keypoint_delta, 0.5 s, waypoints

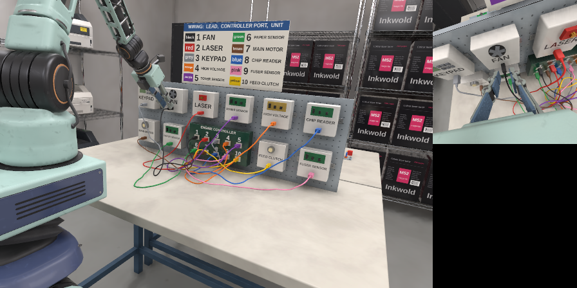R -199 130 1140, 33 71 62, 88 0 -47, 26. Base. Camera 369, 2 24 97, 100 -7 0

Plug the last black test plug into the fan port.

R432449379479539456478538456 B500500500
